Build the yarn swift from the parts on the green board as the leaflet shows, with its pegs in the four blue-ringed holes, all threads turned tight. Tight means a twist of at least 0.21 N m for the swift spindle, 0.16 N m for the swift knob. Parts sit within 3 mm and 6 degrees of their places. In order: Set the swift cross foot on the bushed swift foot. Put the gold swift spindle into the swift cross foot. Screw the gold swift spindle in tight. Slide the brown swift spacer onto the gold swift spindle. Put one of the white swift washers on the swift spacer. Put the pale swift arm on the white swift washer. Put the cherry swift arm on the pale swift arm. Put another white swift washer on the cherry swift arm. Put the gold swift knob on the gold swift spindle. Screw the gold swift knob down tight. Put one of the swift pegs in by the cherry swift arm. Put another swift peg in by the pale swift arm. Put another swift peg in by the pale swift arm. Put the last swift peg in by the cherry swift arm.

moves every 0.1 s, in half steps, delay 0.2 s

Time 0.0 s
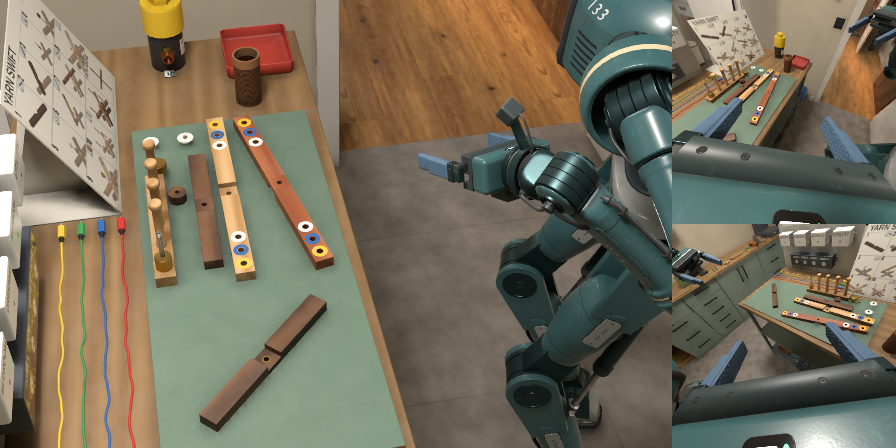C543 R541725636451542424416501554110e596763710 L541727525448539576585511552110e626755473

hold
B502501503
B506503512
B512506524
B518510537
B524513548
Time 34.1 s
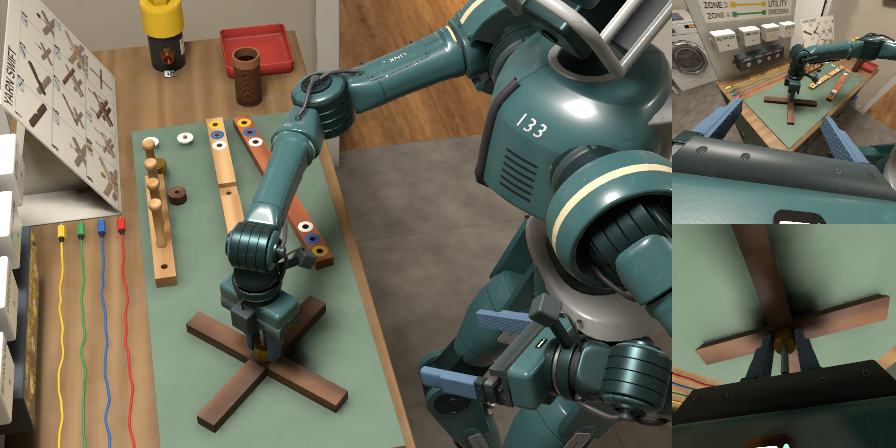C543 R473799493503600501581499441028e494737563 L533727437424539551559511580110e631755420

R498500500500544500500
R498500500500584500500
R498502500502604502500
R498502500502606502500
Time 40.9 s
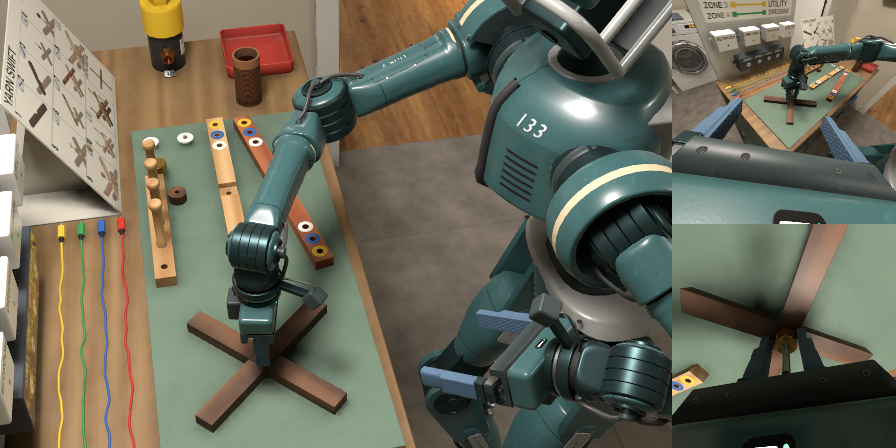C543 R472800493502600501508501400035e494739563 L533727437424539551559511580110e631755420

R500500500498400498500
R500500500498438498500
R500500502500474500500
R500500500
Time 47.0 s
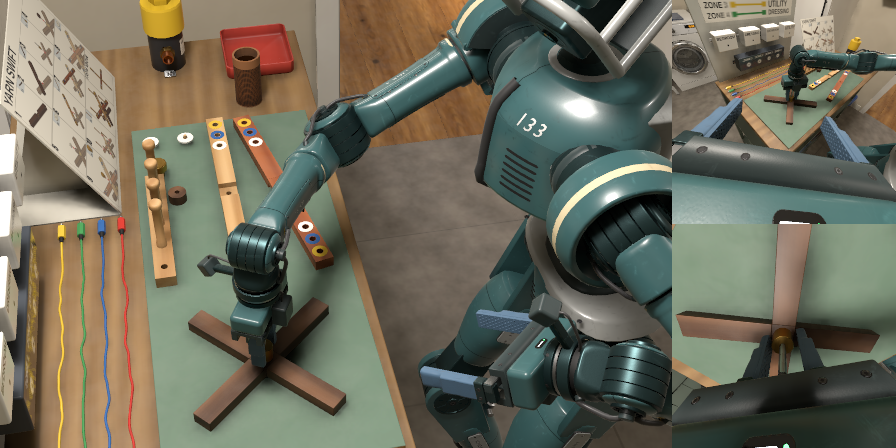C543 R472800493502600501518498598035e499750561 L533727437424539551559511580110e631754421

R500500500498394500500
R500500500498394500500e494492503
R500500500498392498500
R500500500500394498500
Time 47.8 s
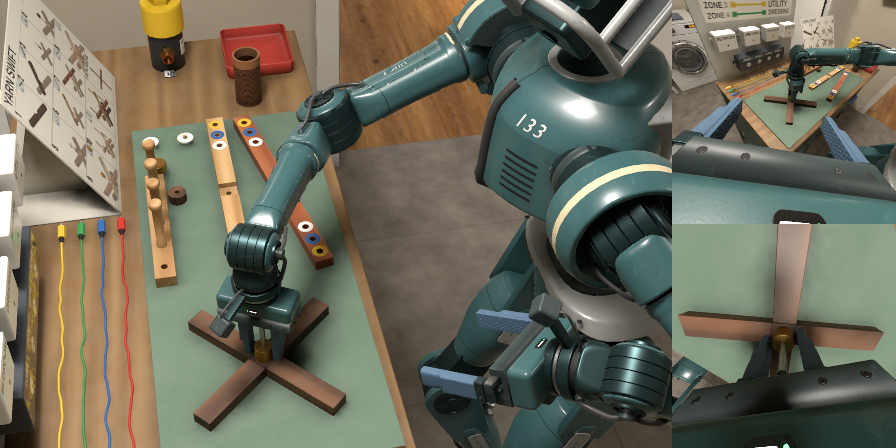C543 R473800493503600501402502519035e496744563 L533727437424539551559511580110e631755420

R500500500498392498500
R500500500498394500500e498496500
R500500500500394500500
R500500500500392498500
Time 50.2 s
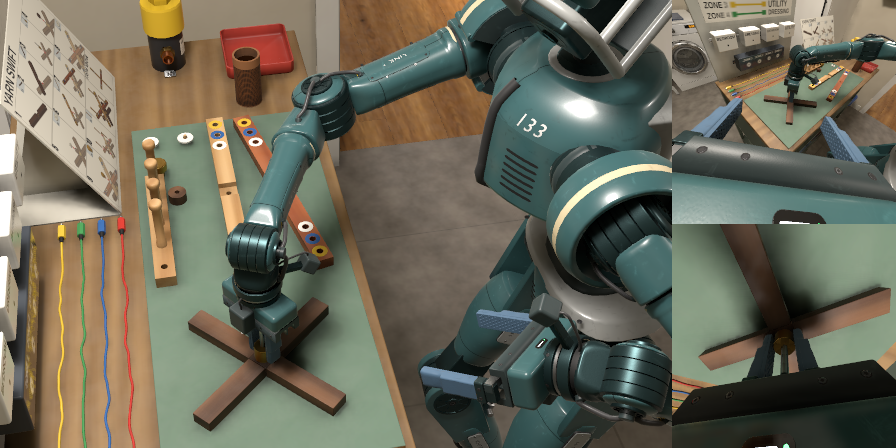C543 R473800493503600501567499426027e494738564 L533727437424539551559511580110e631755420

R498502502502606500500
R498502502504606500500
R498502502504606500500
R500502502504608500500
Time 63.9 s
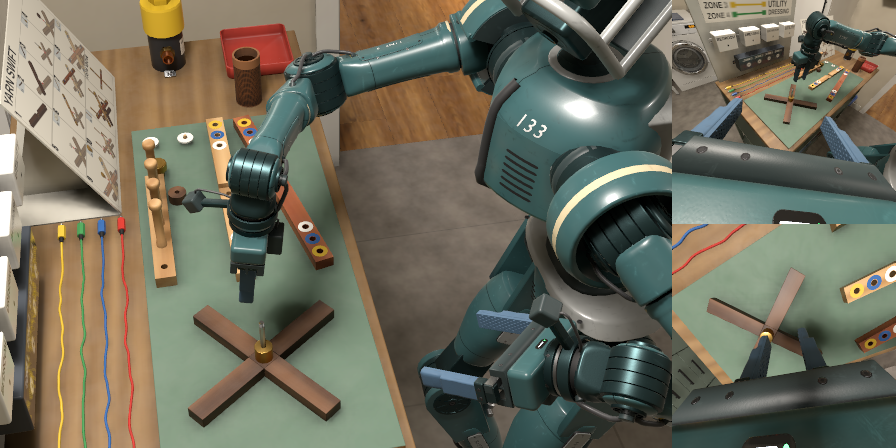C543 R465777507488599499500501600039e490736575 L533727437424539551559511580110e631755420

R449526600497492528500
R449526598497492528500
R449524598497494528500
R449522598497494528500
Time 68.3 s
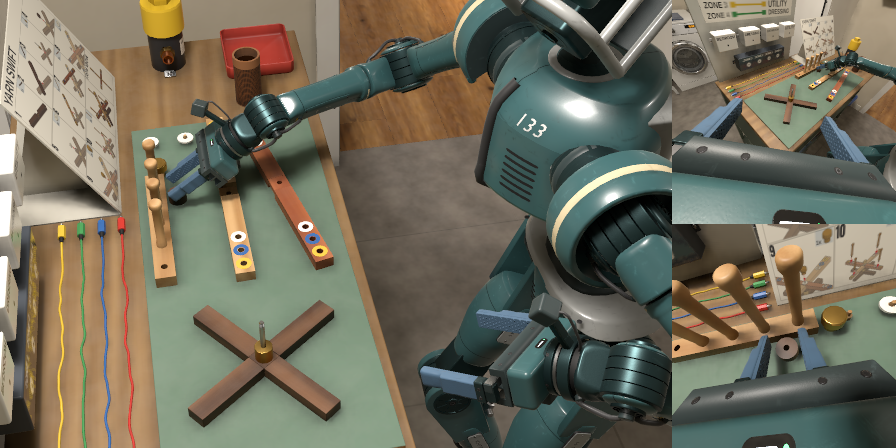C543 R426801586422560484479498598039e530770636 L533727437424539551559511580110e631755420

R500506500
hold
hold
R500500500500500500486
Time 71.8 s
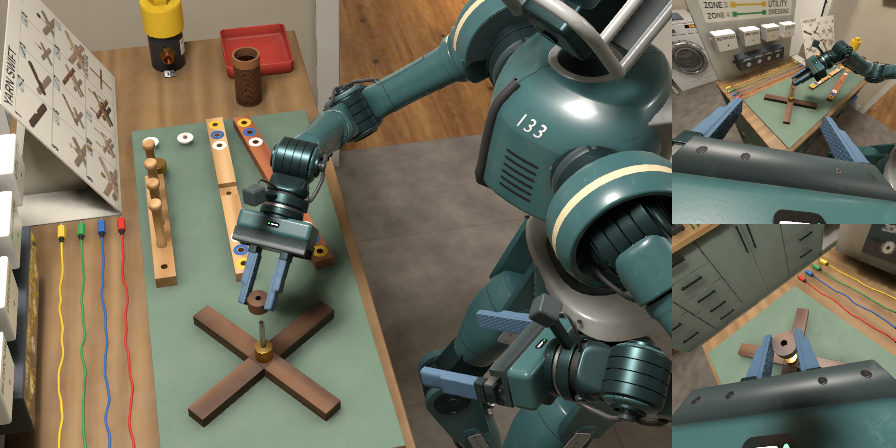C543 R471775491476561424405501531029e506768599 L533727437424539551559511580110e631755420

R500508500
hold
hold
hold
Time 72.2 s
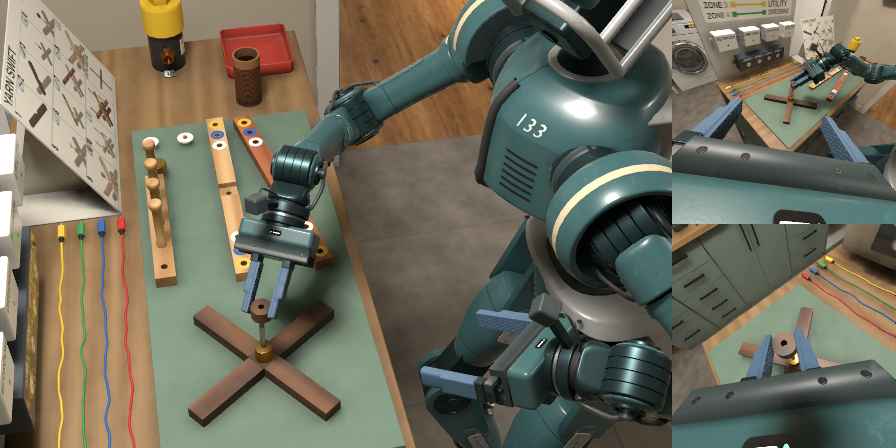C543 R472777490477560424405501530029e506769598 L533727437424539551559511580110e631755420

hold
R498504498
R496510498500502502500
R498514498
R500512500
R500514500
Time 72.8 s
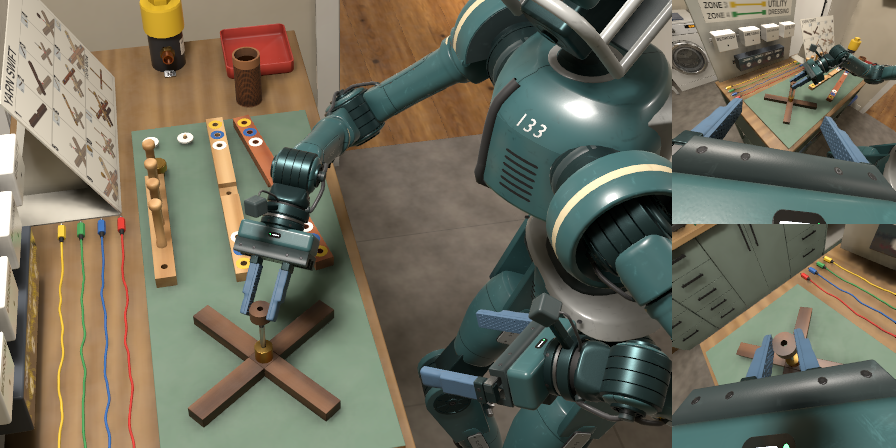C543 R471778490476560424405500531029e506769598 L533727437424539551559511580110e631755420

R500514500
R500510500
hold
hold
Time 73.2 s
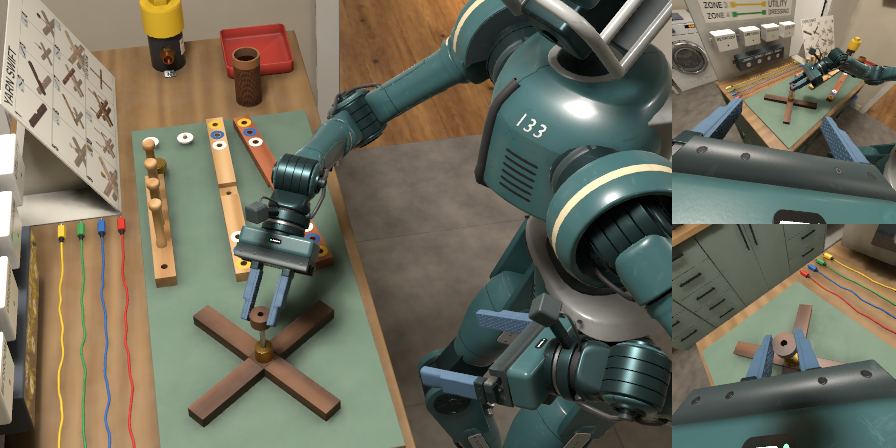C543 R471781490476560424405500531029e507771598 L533727437424539551559511580110e631755420

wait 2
R500502500
R500504500
R500506500
R500506500
R500508500
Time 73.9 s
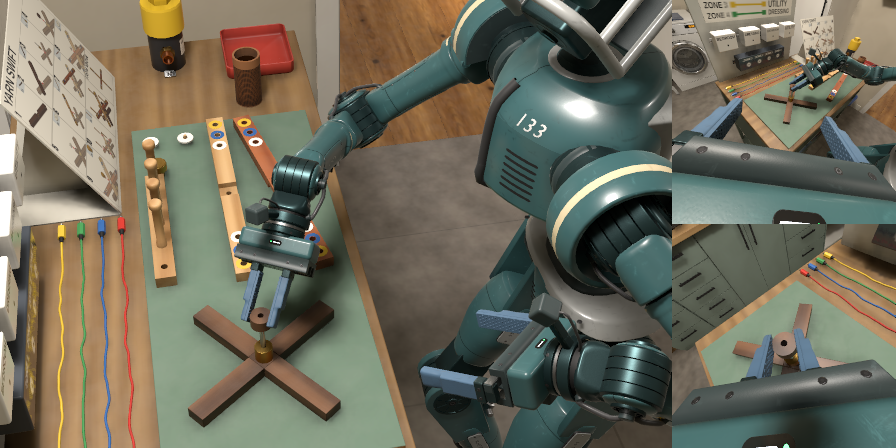C543 R471781490476560424405500531029e508771599 L533727437424539551559511580110e631755420

R500508500
hold
R500502500
hold
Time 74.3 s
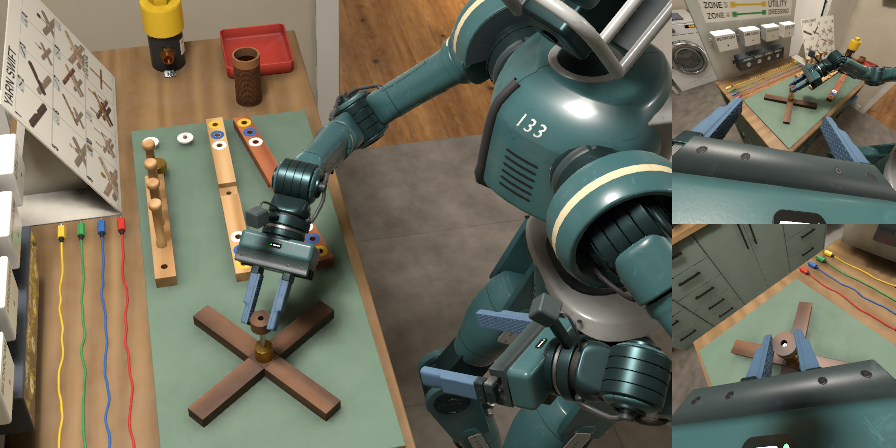C543 R471783490476560424405500531029e508771599 L533727437424539551559511580110e631755420

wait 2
R500512500
R500524500
R500532500
R500534500
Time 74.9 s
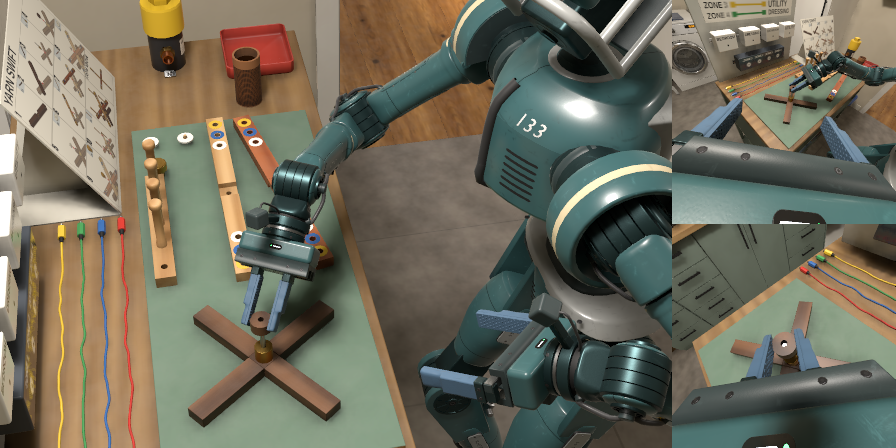C543 R471784490476560424405500531029e508772599 L533727437424539551559511580110e631755420

R500532500
R500528500
R500520500502500502500
R500512500
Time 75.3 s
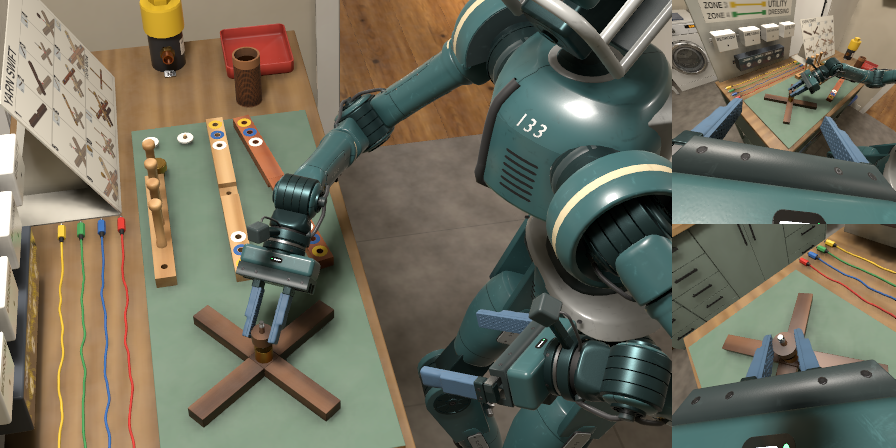C543 R471791490476560424405500531029e511774599 L533727437424539551559511580110e631755420

hold
R500502500500500498510
hold
hold
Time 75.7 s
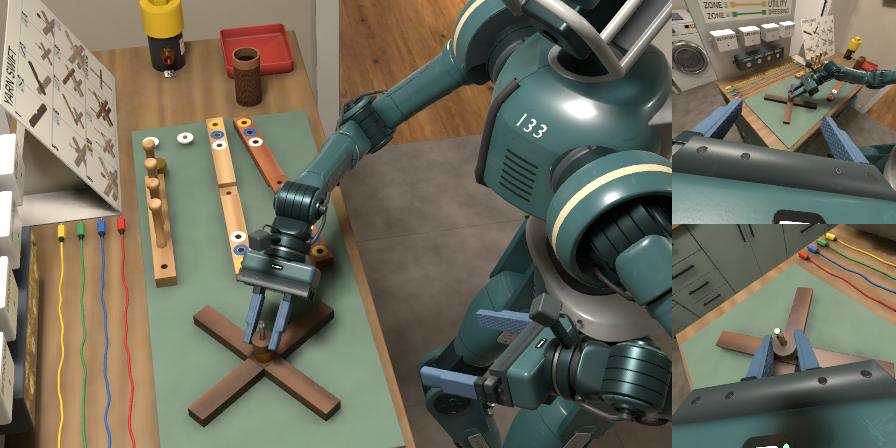C543 R471794490475561425405499531029e511775599 L533727437424539551559511580110e631755420

hold
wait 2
R500476502
R499454506500500502505
R489438529500506502500
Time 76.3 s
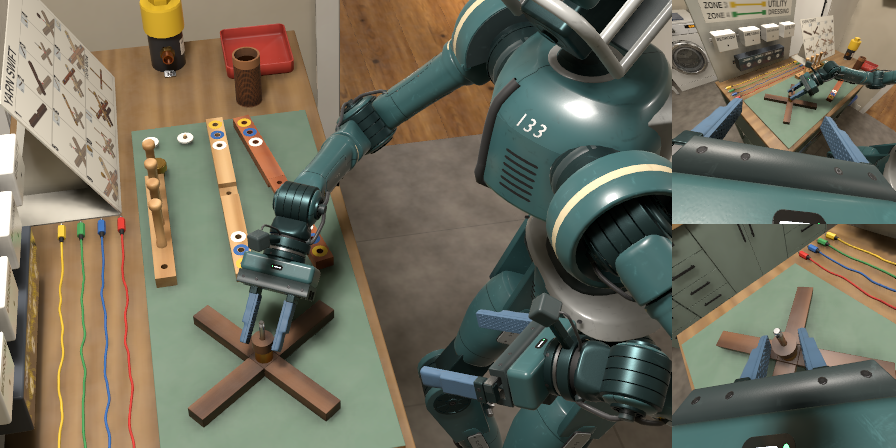C543 R471794490476561425405500531039e511775599 L533727437424539551559511580110e631755420

R482442556500512500500
R471464582500518500500e503482564
R464494597500522500500
R463510603500524500500
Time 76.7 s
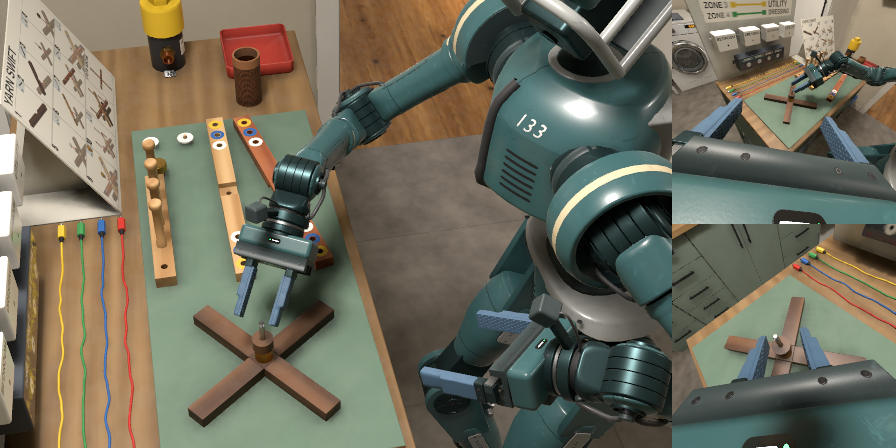C543 R469782496472561426406499535044e509771604 L533727437424539551559511580110e631755420

R461514605500524500500
R461514605500524500500
R461514605500524500500
R464514607500524500500
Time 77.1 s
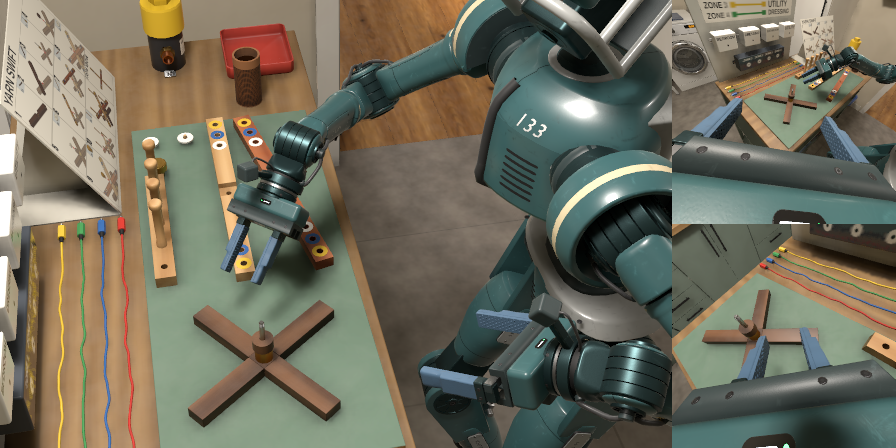C543 R462783517460561432413499550044e514769620 L533727437424539551559511580110e631755420

R463514605500522500500
R463514605500522500500
R461514605500524500500
R464514607500524500500e534468553
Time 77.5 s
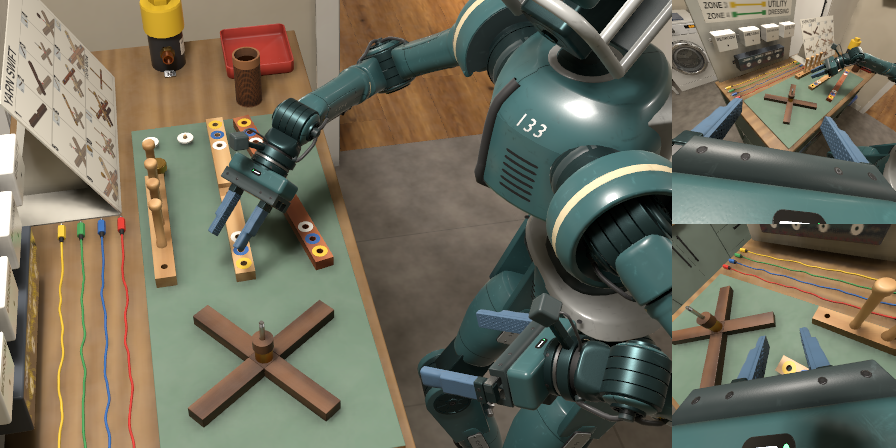C543 R454785540449561439423499564044e523766634 L533727437424539551559511580110e631755420

R463514605500524500500e532464549
R464514607500524500500
R463512605500524500500
R464514607500524500500
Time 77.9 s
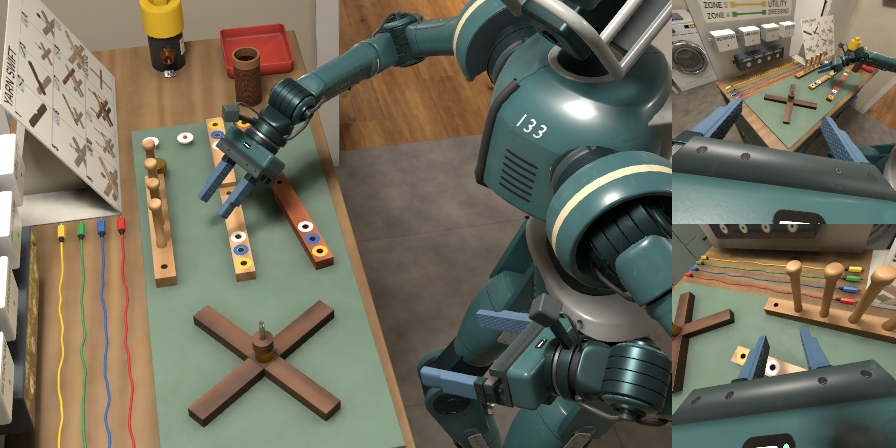C543 R446788562439561449435499576044e530759645 L533727437424539551559511580110e631755420

R466514606500524500500
R466514608500524500500
R464514607500524502500
R463514605500524502500
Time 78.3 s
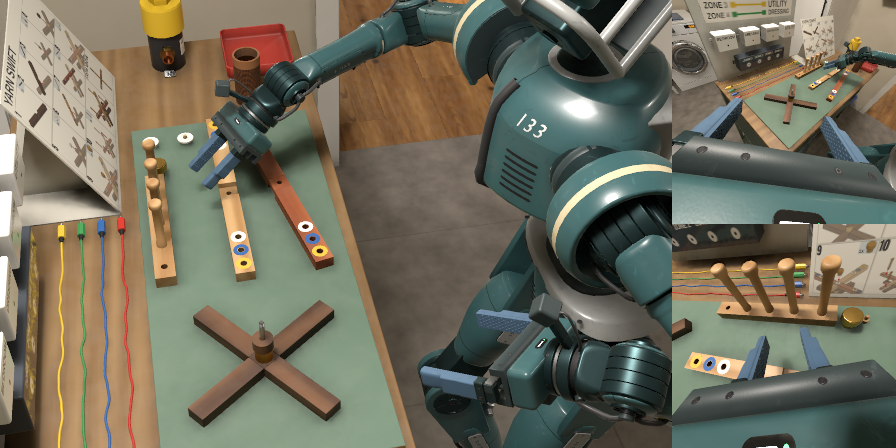C543 R439791585431561460449499586044e536753652 L533727437424539551559511580110e631755420

R466514606500524500500
R467512604502522500500e503480510
R469512600502522500500e499484506
R474508577500518500500
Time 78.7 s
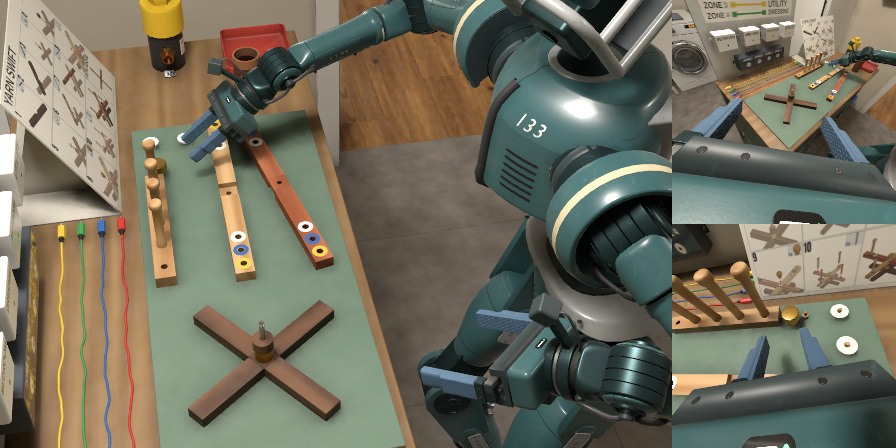C543 R431794607425560473465499594044e539749655 L533727437424539551559511580110e631755420

R484508554500512500500
R489504531500508500500
R494502517
R497500506
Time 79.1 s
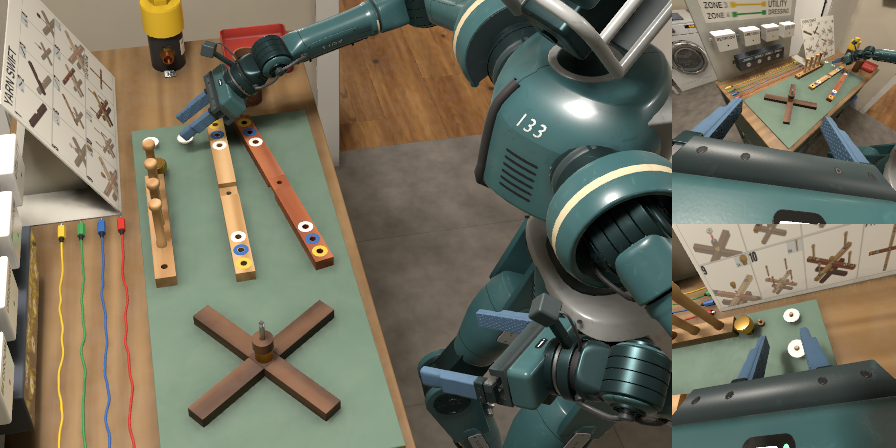C543 R426795624422560482477498597044e539747656 L533727437424539551559511580110e631755420

hold
hold
hold
hold
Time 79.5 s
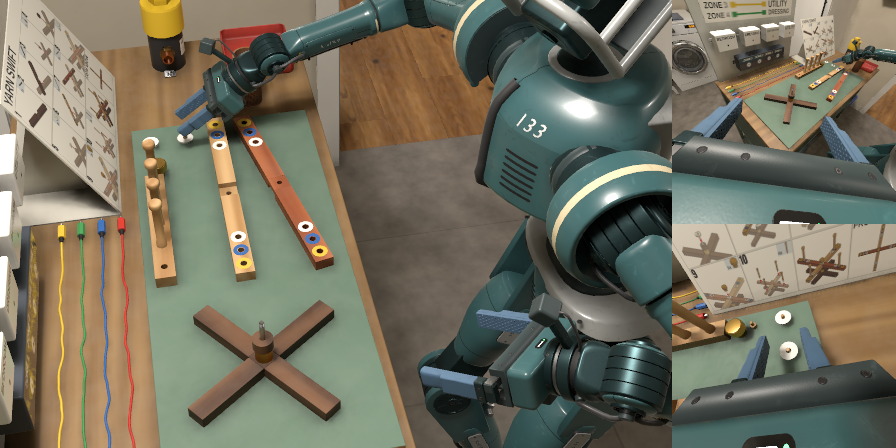C543 R425796627422560484479498598044e538747656 L533727437424539551559511580110e631755420

R502516500
R502530500
R500534500
R500526500
R500520500
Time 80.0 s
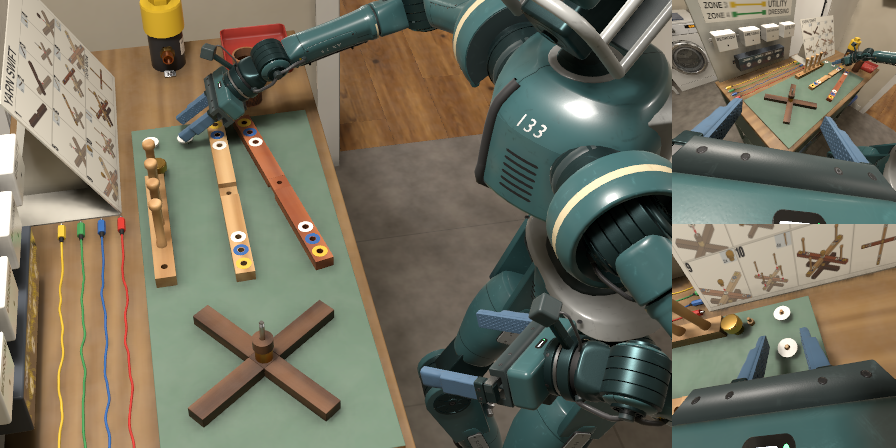C543 R425799627422560484479498598044e538748655 L533727437424539551559511580110e631755420

R500512500
R500506500
hold
hold
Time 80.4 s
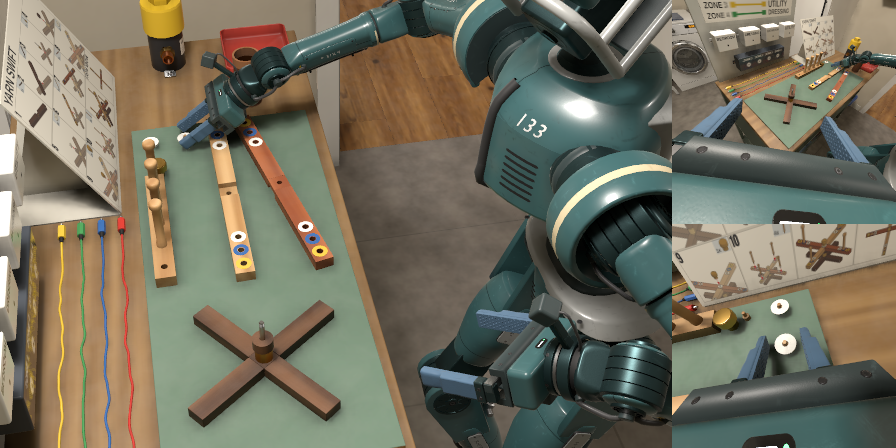C543 R425803626422560484479498598044e538751654 L533727437424539551559511580110e631755420

R500500500500500502481
hold
hold
hold
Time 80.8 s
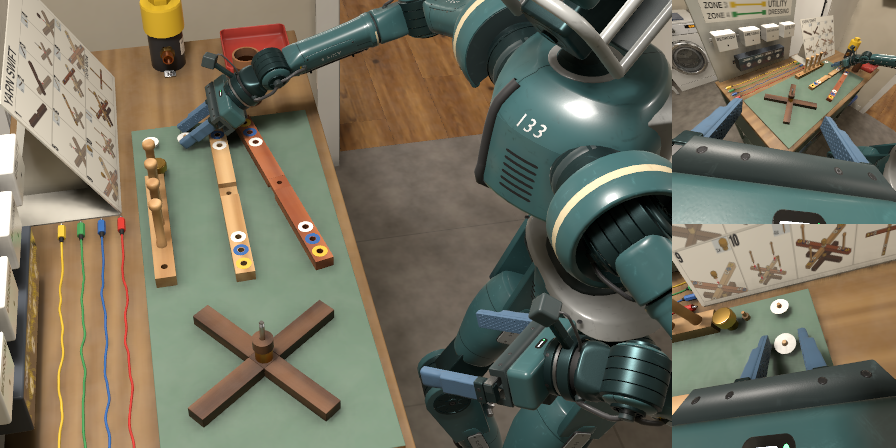C543 R426803627421560484479498598034e538751654 L533727437424539551559511580110e631755420

hold
R500500500500500500494
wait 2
R500482500
R502464496
R511458469500492500500
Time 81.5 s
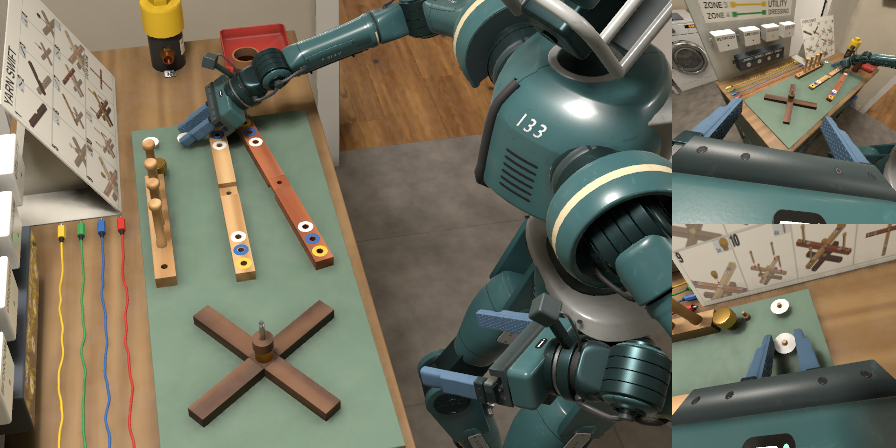C543 R426803626421560484479498598029e538751654 L533727437424539551559511580110e631755420

R521464437500482500500
R528472410500476500500
R533478396500472498500
R534482390500470498500
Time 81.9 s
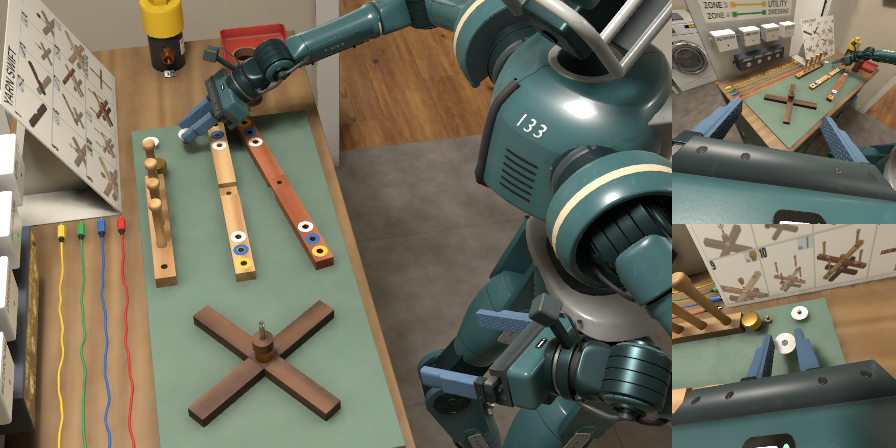C543 R428795618423560478471498596029e539747656 L533727437424539551559511580110e631755420

R534484392500468500500
R536484389500468500500e483508490
R538482389500470500500
R536480391500470500500
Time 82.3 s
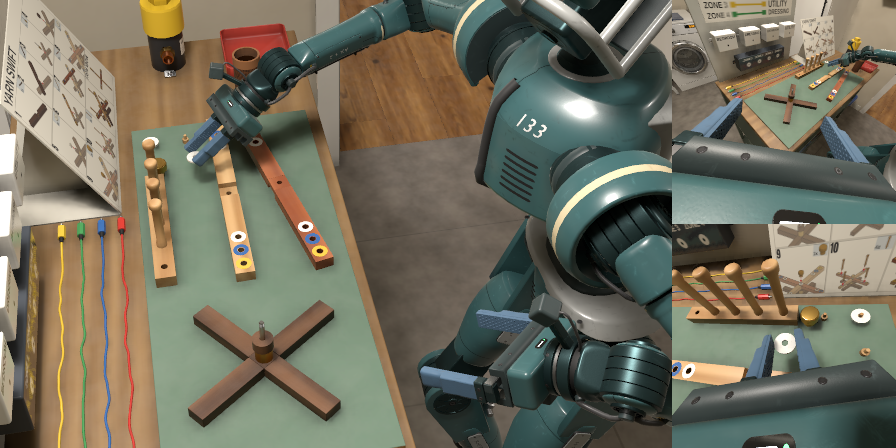C543 R435791595430560462451498587029e538748655 L533727437424539551559511580110e631755420

R536482391498470500500
R536482393498470500500
R538482391500470500500
R538482391500470500500
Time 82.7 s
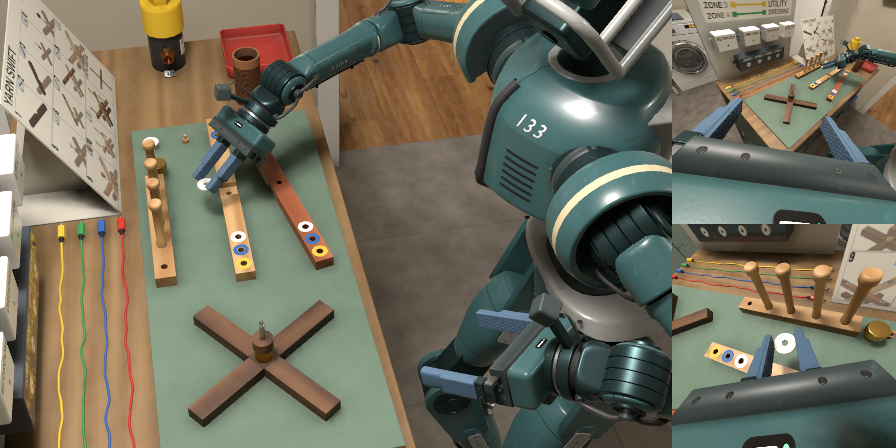C543 R443788572440560447433499574029e533752651 L533727437424539551559511580110e631755420

R538482393500470498500
R536482393500470500500
R538482393500470500500
R539482395500470500500
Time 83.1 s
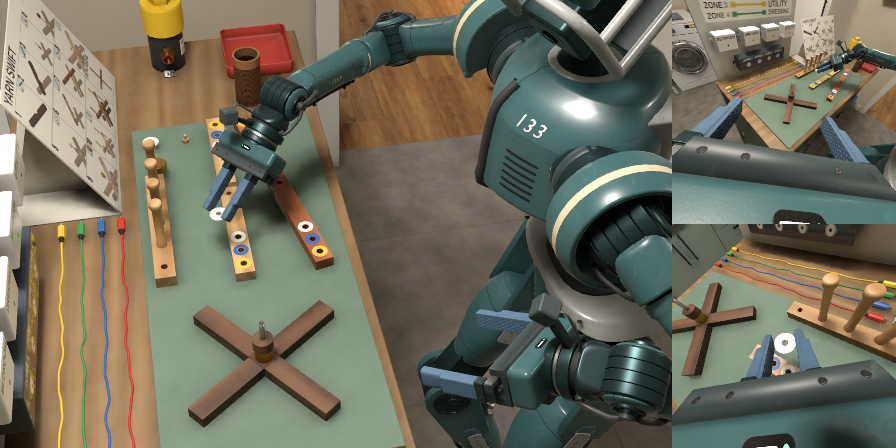C543 R451784549453560435419499558029e525759642 L533727437424539551559511580110e631755420

R539482395500470500500
R537484395500470500500
R537482395500470498500
R539482395500470498500
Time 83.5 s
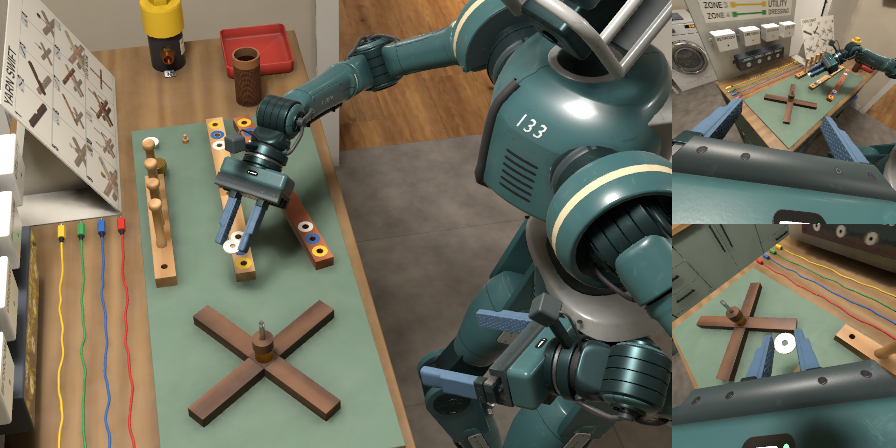C543 R459780526468560427408499539029e516763630 L533727437424539551559511580110e631755420

R539482397500470500500
R539484399498470500500
R536486407498474500500
R527496433500482500500
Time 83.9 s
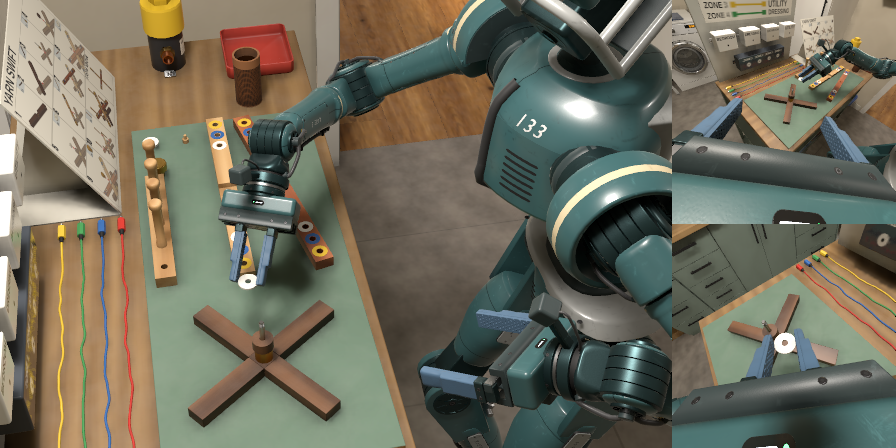C543 R467777504486560421402500517029e507765613 L533727437424539551559511580110e631755420

R515508458500488500500
R506512483
R502512496
R500508500
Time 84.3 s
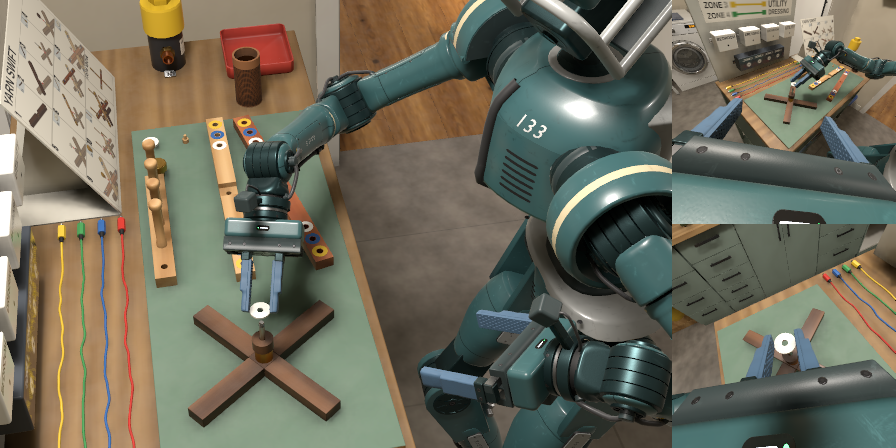C543 R472777491496560420400500505029e503764601 L533727437424539551559511580110e631755420

hold
hold
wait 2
R500504500
R498510500
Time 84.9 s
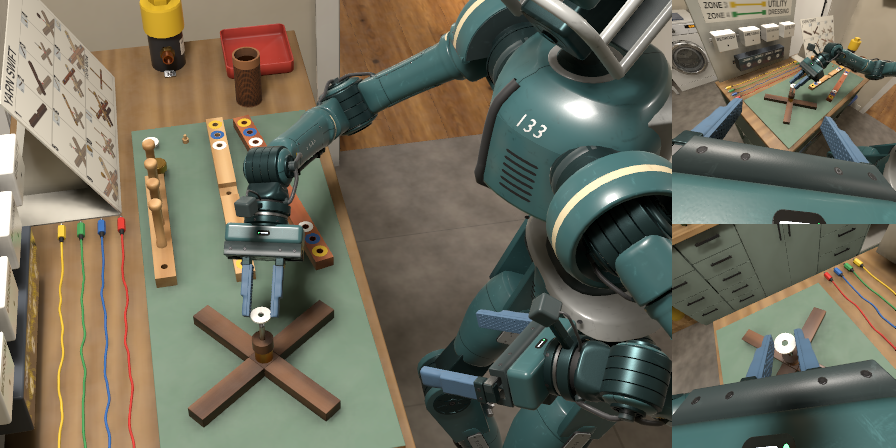C543 R472778491496560420400500505029e503765600 L533727437424539551559511580110e631755420

R498514500500498502500
R500514500
R500514500500500500500
R500514500
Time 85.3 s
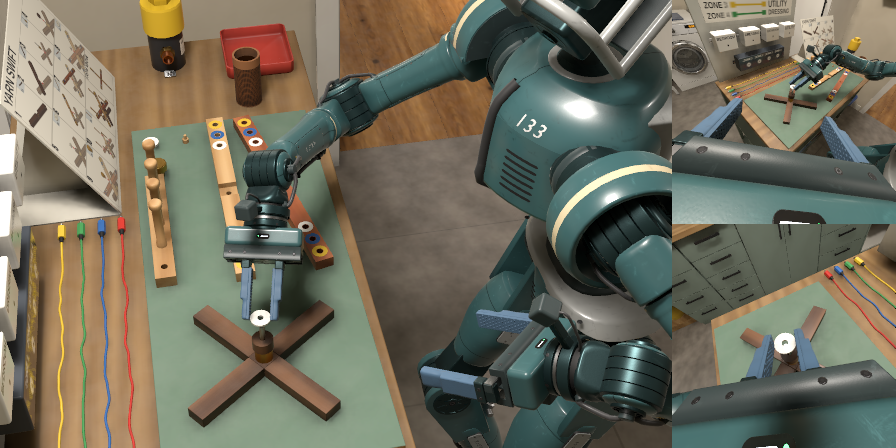C543 R472780491496560420400499504029e504766600 L533727437424539551559511580110e631755420

R500510500
hold
hold
hold
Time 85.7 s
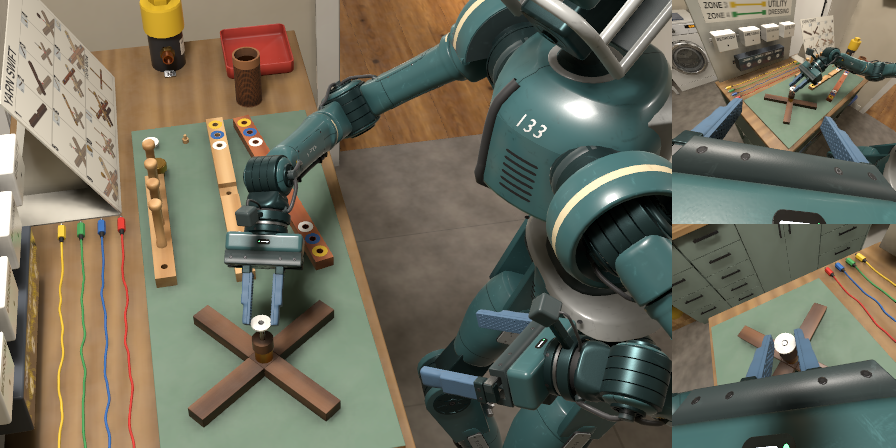C543 R472783491496560420400500504029e504767601 L533727437424539551559511580110e631755420

hold
R500502502
hold
R500504500
R500504500
R500508500
R500508500
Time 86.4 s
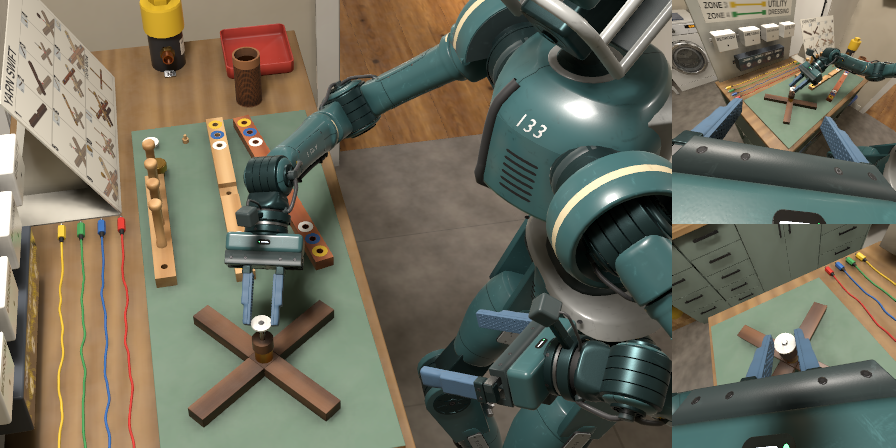C543 R472783491496560420400500505029e505767601 L533727437424539551559511580110e631755420

hold
hold
hold
hold
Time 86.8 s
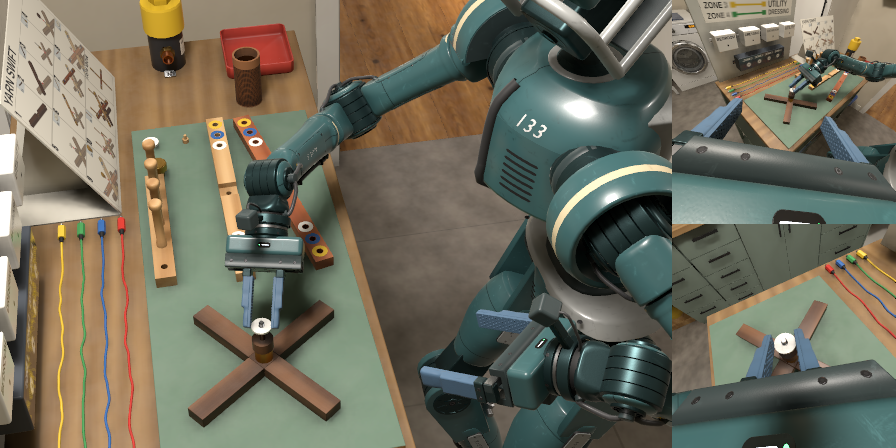C543 R472784491496560420400500505029e505767601 L533727437424539551559511580110e631755420

hold
R500510500
R500520500498502502500
R500524500
R500520500
R498514500
R500510500
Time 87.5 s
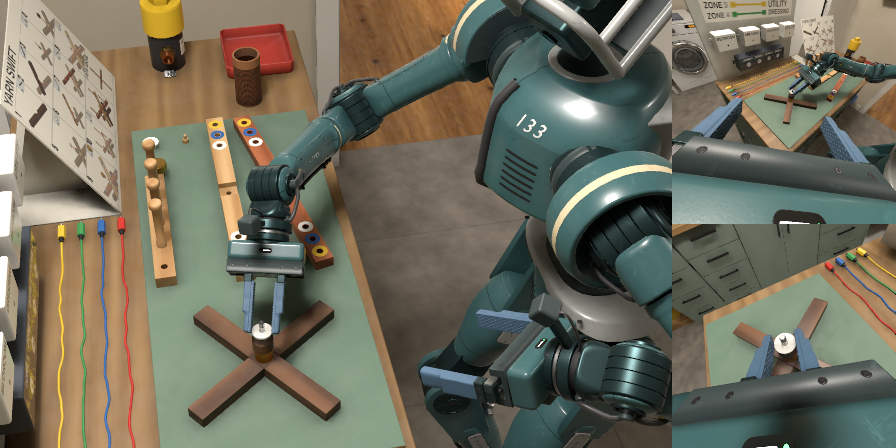C543 R472787491495559419400499505029e506769601 L533727437424539551559511580110e631755420

hold
R500502500500500500510
hold
hold
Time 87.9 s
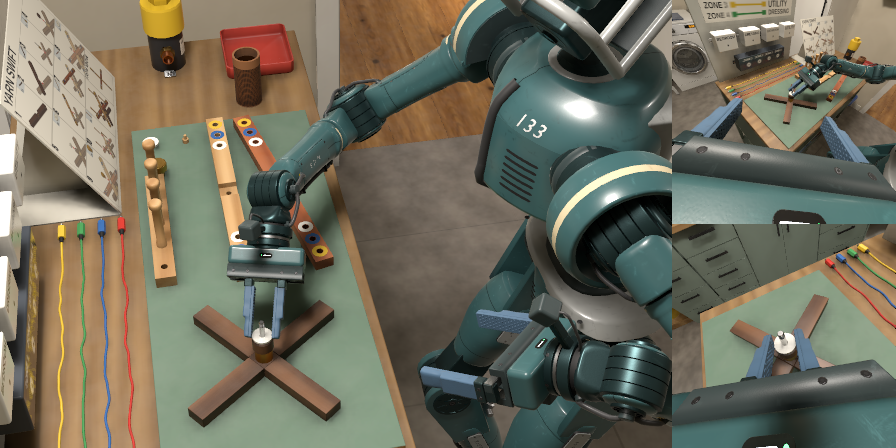C543 R472790491495559419400499505029e507770601 L533727437424539551559511580110e631755420

hold
R500500500
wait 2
R500482500
R500464500
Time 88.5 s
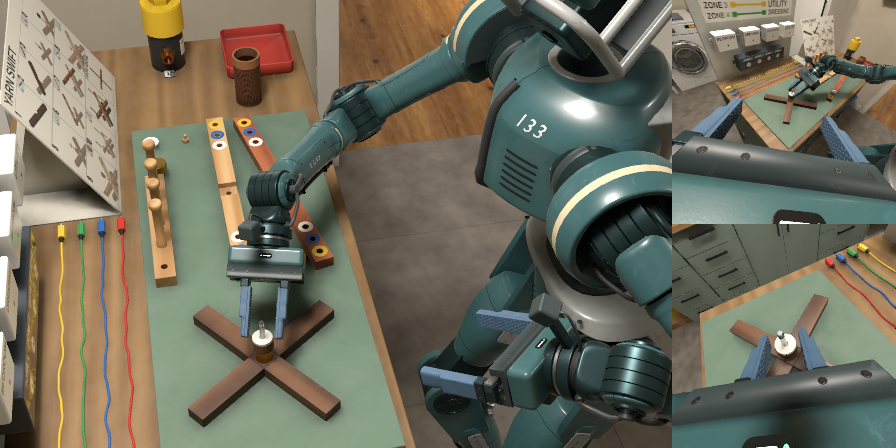C543 R472790491495559419400499505039e507770601 L533727437424539551559511580110e631755420

R500446500
R500442500
R500448500
R500460502
